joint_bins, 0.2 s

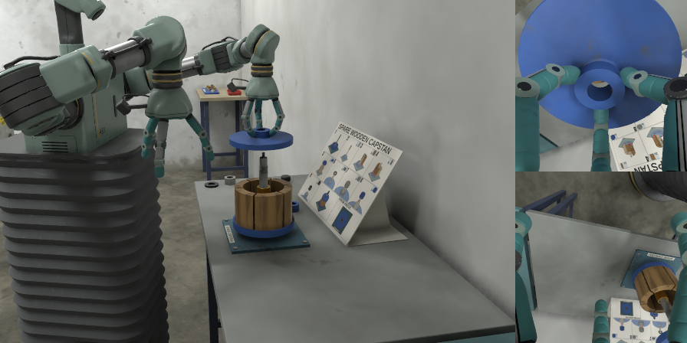R joints 116 63 -91 119 -116 131 100, 384 -320 327, 0 0 -100, 0 100 0, 142, tips 0 -82 147, 71 41 147, -71 41 147. L joints 104 16 -86 81 146 -125 37, 530 48 309, -1 0 -100, -29 96 1, 45, tips 0 30 146, 28 -16 146, -26 -15 146. Torso joints 381. Base. Camera 678 -1242 599, -12 95 -30, 99 12 0

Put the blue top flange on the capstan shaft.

128 127 128 128 128 128 129 255 128 128 128 128 128 128 128 128 128 122 124 128 125 120 132 126 55 128 128 128 128 128 128 128 128 128 128 128 128 128
